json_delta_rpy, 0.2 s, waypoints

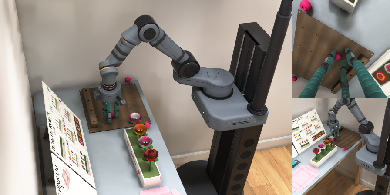R 543 -92 33, -4 -10 -99, 31 94 -11, 40. Base. Camera 821 1331 1332, -23 -74 -63, -96 27 5

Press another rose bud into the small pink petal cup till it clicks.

{"arm": {"position": {"x": -1.1, "y": -0.9, "z": -12.0}, "rotation": {"roll": 0.0, "pitch": -0.1, "yaw": 0.0}}, "base": {"forward": 0.0, "left": 0.1, "turn_left": 0.0}}
